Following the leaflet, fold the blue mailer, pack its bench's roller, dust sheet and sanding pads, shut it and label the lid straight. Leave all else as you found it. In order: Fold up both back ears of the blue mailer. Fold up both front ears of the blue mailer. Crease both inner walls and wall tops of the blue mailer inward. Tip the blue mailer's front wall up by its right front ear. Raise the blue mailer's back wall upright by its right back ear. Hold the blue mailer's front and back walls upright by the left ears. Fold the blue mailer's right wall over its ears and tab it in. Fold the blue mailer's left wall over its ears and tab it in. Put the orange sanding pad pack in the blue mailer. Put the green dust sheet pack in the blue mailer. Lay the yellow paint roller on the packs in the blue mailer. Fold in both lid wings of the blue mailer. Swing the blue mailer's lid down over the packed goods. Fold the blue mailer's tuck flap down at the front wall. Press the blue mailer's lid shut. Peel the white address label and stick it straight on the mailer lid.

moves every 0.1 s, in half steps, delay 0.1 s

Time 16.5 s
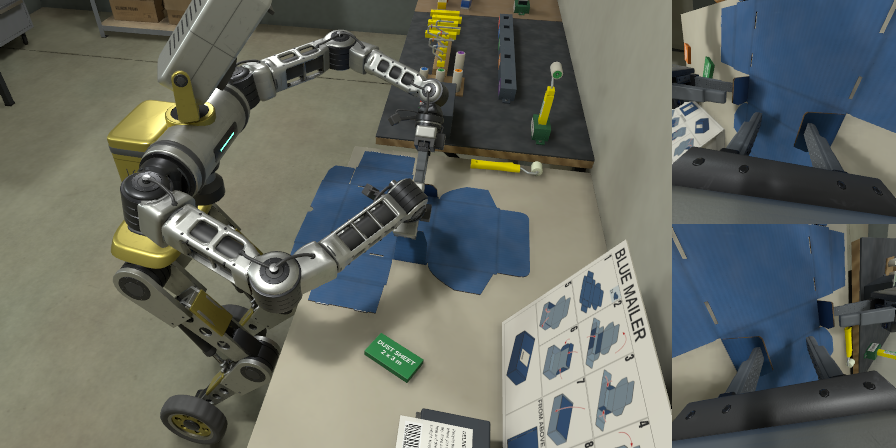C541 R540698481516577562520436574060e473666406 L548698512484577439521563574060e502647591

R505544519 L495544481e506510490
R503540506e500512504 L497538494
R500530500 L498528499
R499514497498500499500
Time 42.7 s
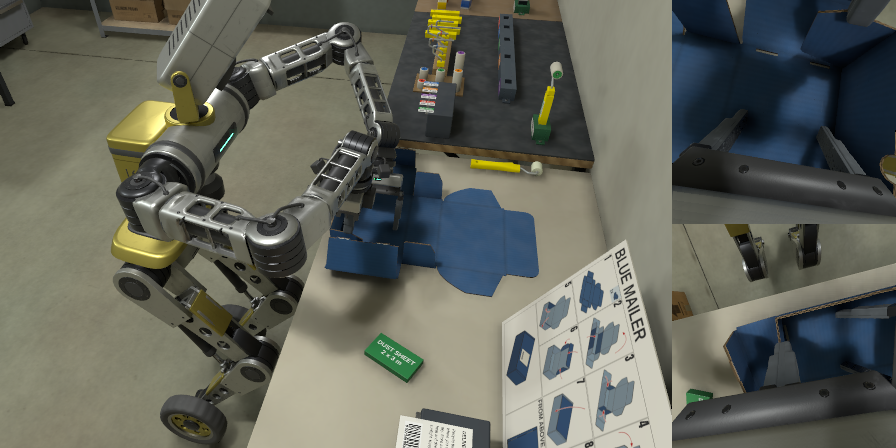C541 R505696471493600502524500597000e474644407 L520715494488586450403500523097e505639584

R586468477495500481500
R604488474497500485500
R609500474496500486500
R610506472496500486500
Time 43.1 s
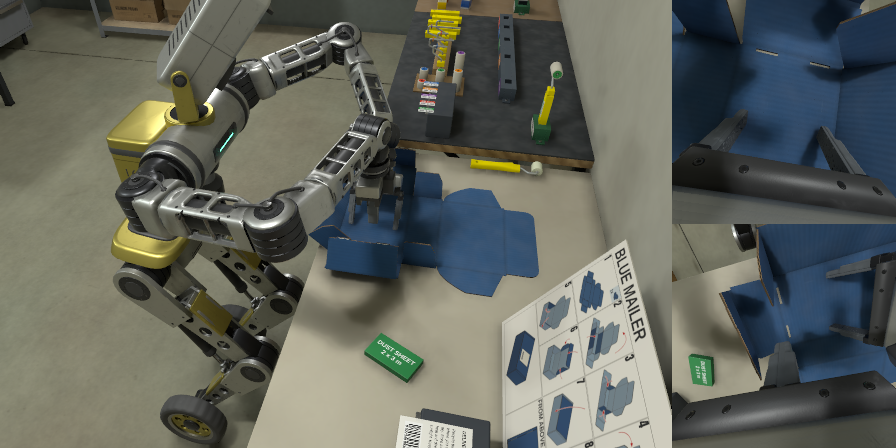C541 R521687467506600499524500597000e475640410 L520715494488586450403500523097e505639584

R610508472496500486500
R611508473496500486500
R609512474496500486500
R592534476498500487500
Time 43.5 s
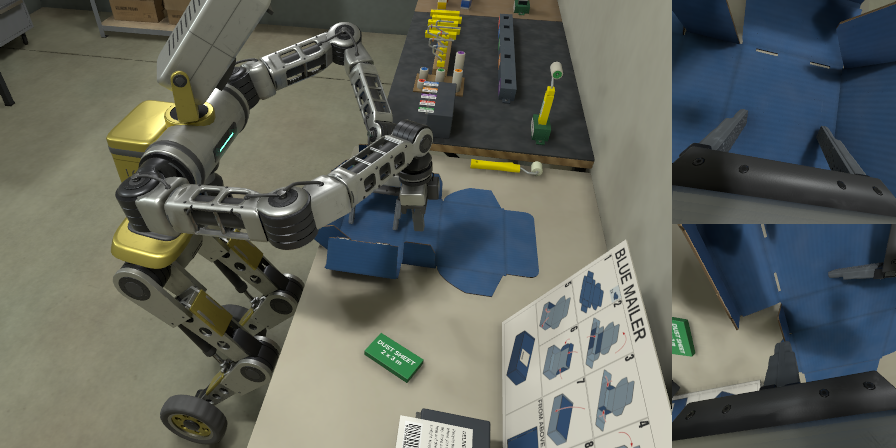C541 R545688461516599496524500597000e480641419 L520715494488586450403500523097e505639584

R568562481499500490500
R533584491499500493500
R502596501
R490586501
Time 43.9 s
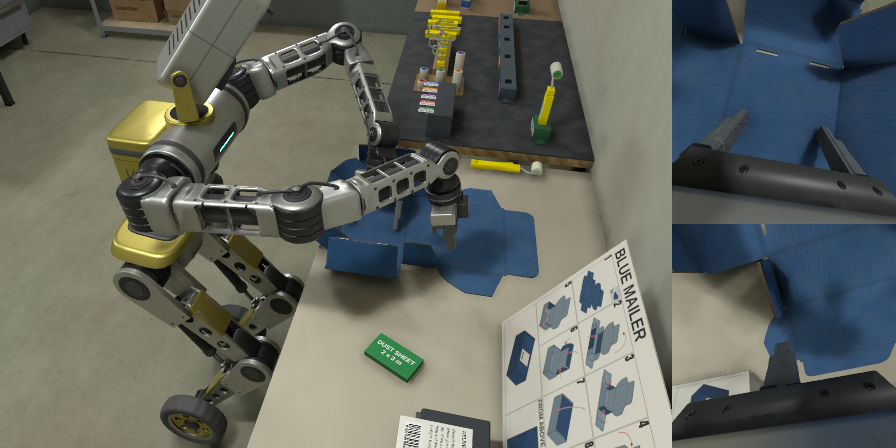C541 R559699457523597494524500597000e483648426 L520715494488586450403500523097e505639584

R492566502
R496540503
R499518502
hold
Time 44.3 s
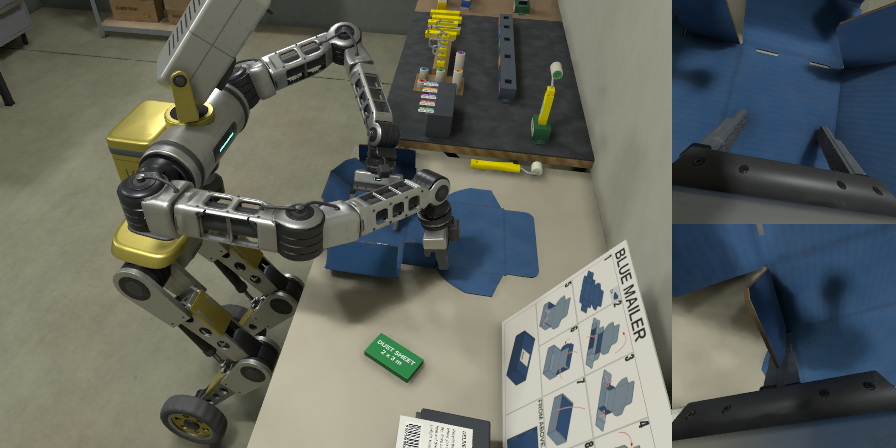C541 R557714457523597494524500597000e483655424 L520715494488586450403500523097e505639584

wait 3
R503502499
hold
R503504499
hold
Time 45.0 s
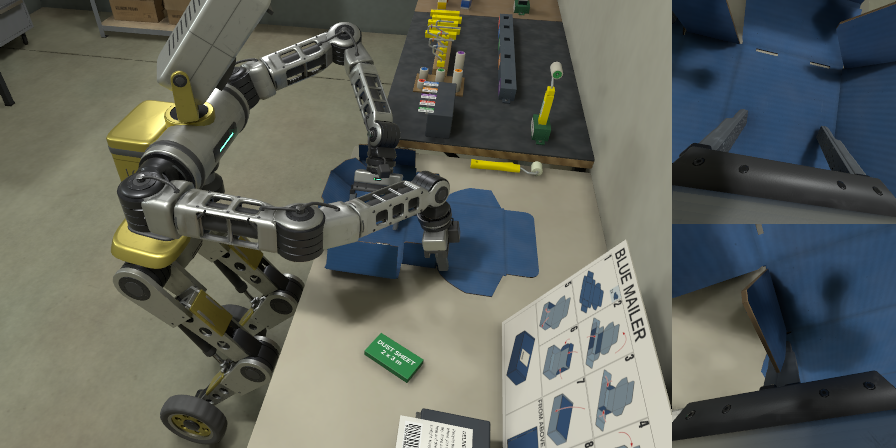C541 R557714457523597495524500597000e483655424 L520715494488586450403500523097e505639584

hold
hold
R502502505500498500500
R502502508500496500500
R501496507500496500500
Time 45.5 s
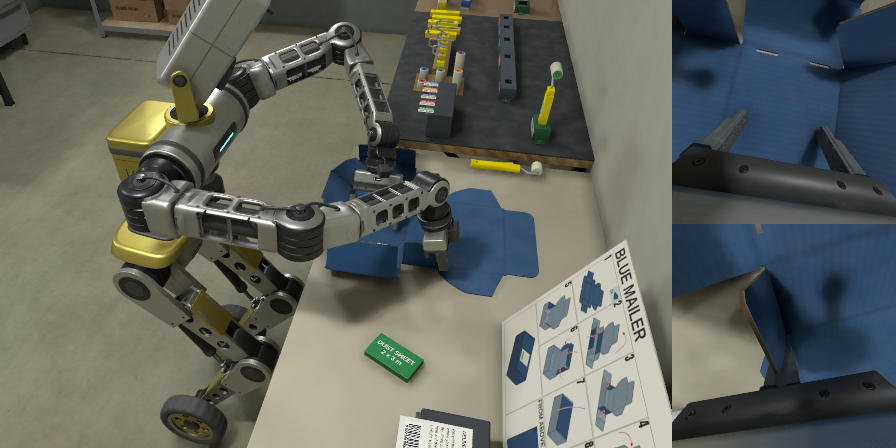C541 R557714458524597495523500597000e483655424 L520715494488586450403500523097e505639584

R495490504
R492486502
R490484501
R487482502
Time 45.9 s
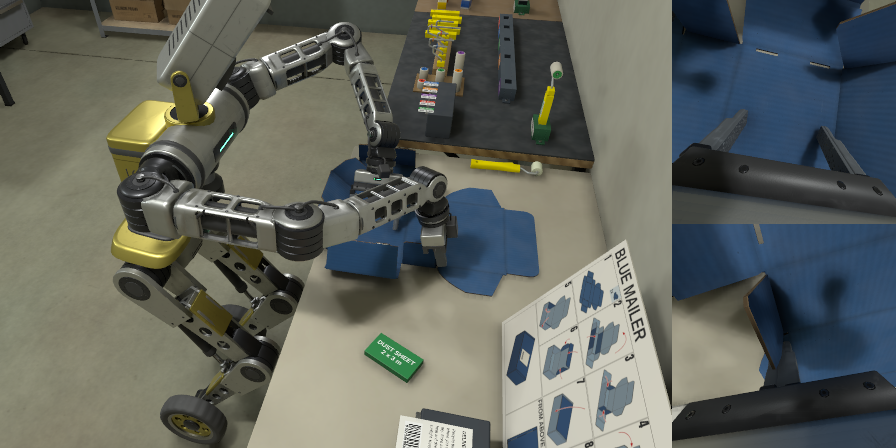C541 R556712459524597495522500598000e482654423 L520715494488586450403500523097e505639584

R484480505
R483476506
R480470507
R472466509
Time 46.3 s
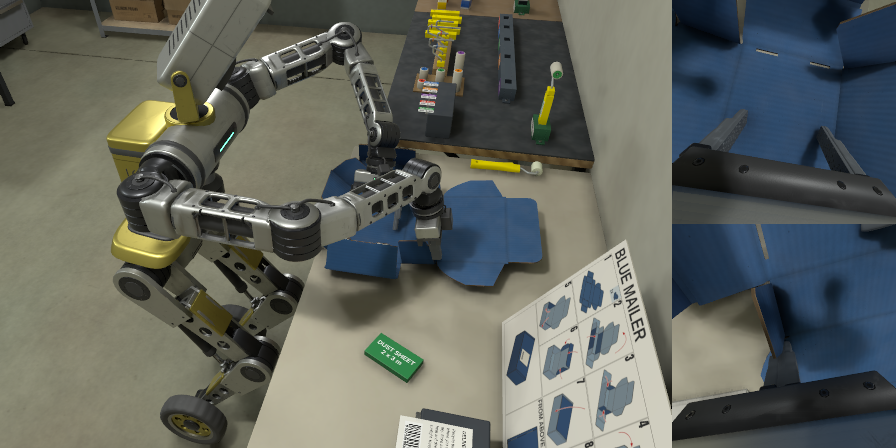C541 R553706460524597495522500598000e481651420 L520715494488586451403500524097e505639584

R461466512 L497526501503500499500
R450470516
R440474517
R435484518
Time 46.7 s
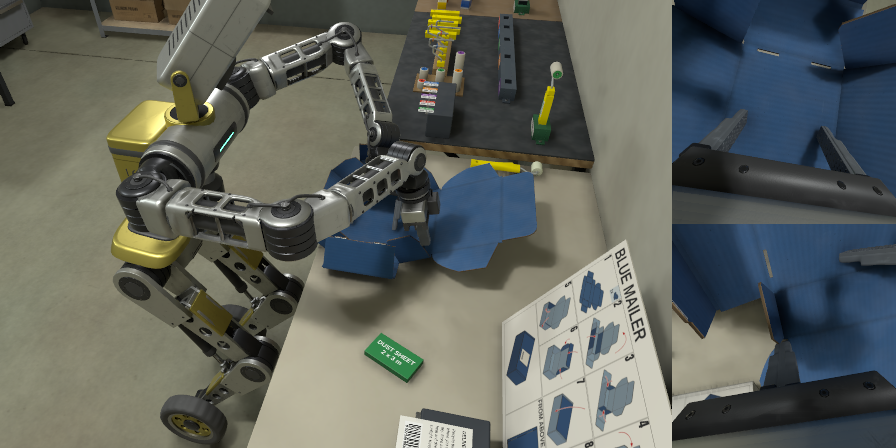C541 R544698462525597495522499598000e479646416 L520715495487586451403500525098e505639584

R433494517500500504500
R434506516e487486479
R442514513e489492482
R453522510
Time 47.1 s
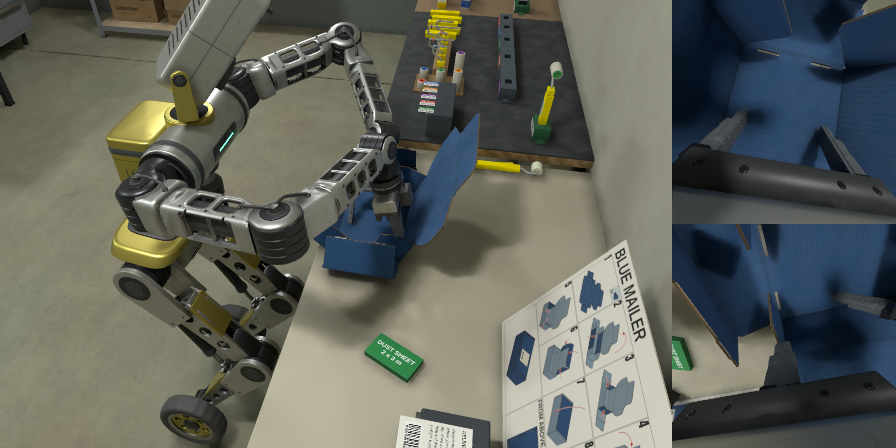C541 R530696465525597494522500598000e476642410 L520715495487586451403500525098e505639584

R466524508
R480522503
R491518500
hold
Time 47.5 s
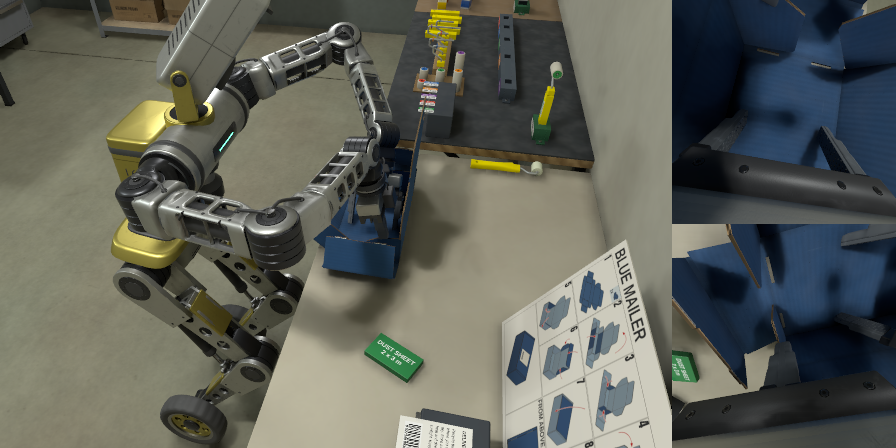C541 R524698467524597495522500598000e474643408 L520715495488586451403500525098e505639584

R503512499
hold
hold
R503514499 L496500507508498498475e498476492
L493474517514498496500
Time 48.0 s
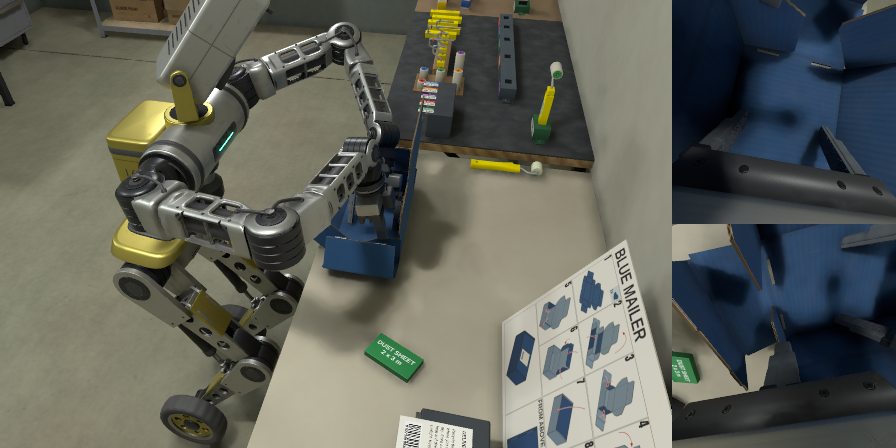C541 R523699467524597495522500598000e474643407 L520715495488586451403500524098e505639584

L492436523516500495500
R501514498 L490416531519500495500
L486416541524500495500
L484424553526500494500e463440516
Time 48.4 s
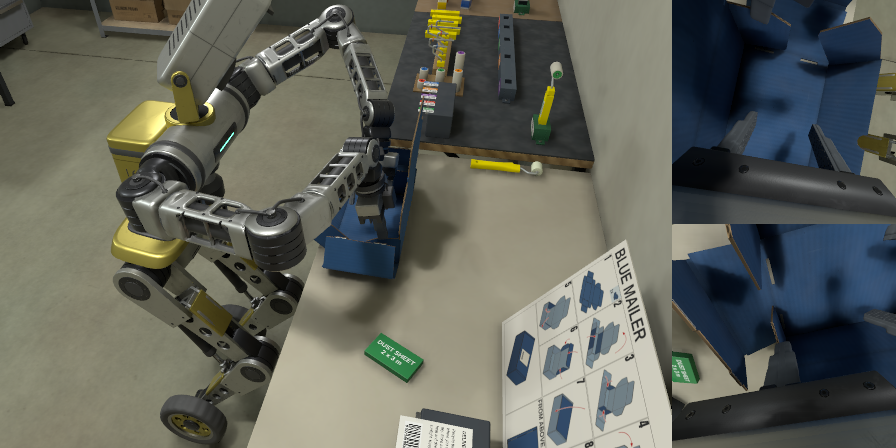C541 R524699467524597495522500598000e474643407 L517701501491593464403500524073e501628585

L480442572529500493500e460452526
L474460587532500493500e463482541
L473472593532500493500
L477480595529500493500e466508548
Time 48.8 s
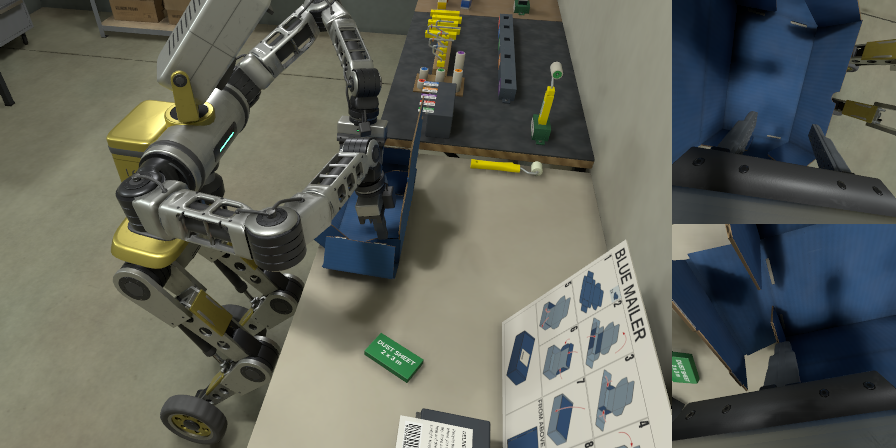C541 R524699467524597495522500598000e474643407 L512689517497599485403500524073e493619591

L490504584524500495500e479526546
L504530566515500497500e491540536
L511546538e503540520
L517546514e511530504
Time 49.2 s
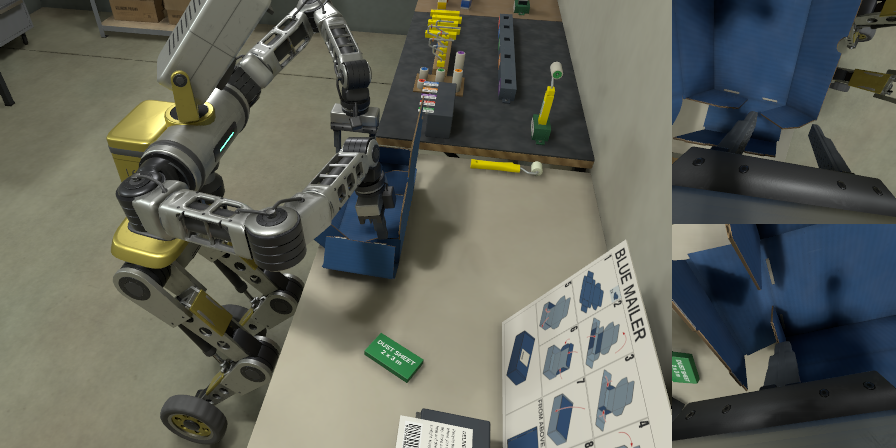C541 R524699467524597495522500598000e474643407 L510692534500600499403501524073e488624601

L526526499502500501500e516510488
L535504490e517500482
L545500486e519498479
L549506486
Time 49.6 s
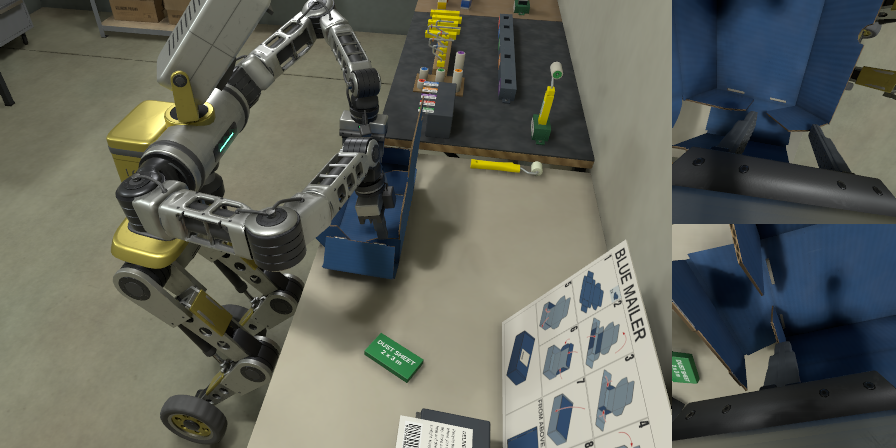C541 R524699467524597495522500598000e474643407 L516695533499600500403499524073e490628600

L547512485
L545516486
L536520488
L525520491
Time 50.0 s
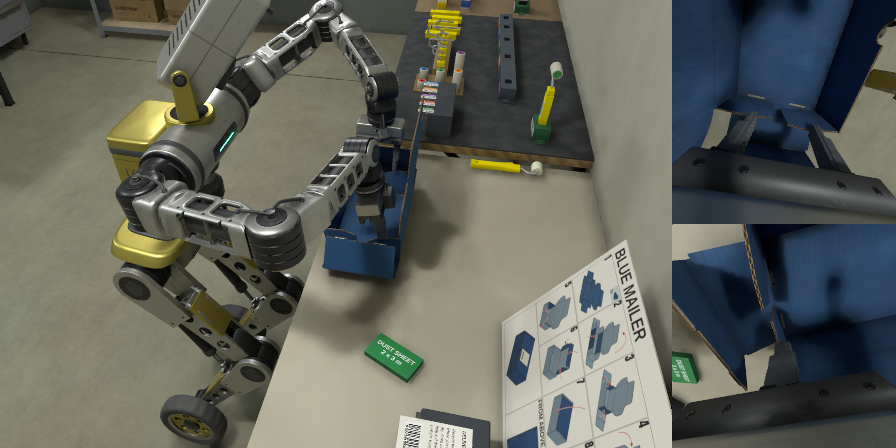C541 R524699467524597495522500598000e474643407 L526697531499600500403499524073e495628595

L516520495
R501510498 L508522498
R501492498 L503520499
R501468498
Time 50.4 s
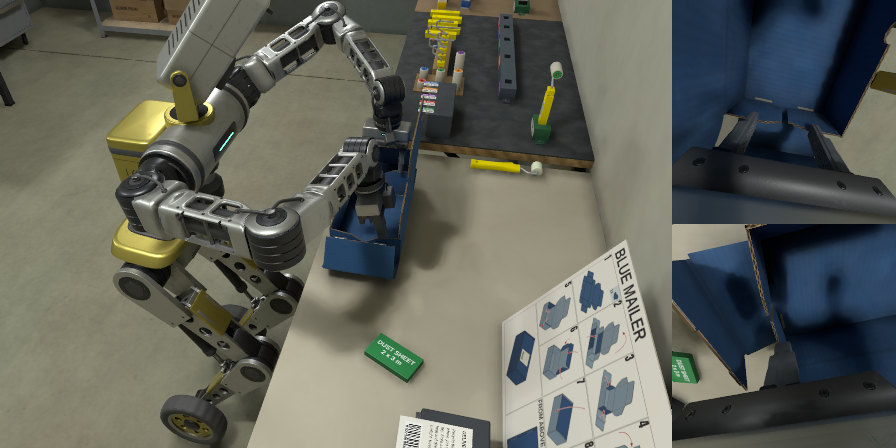C541 R523698467524597495522500598000e474643407 L529698530500600500403500524071e497629592

R497446496502502505500
R491440495501504510500
R493462496502502508500
R498486499
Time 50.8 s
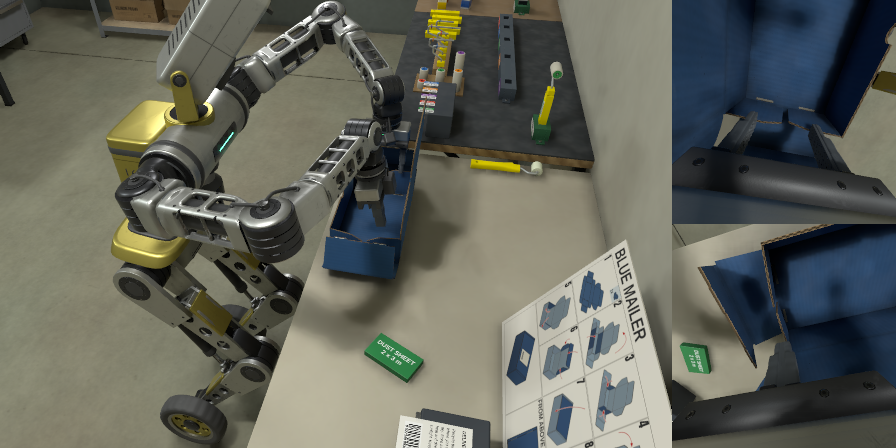C541 R522687466520598495524500597000e474638407 L529698530501600500403501524072e497629593

R501498498
hold
hold
hold
R500500496502502501540 L500520500499500502493
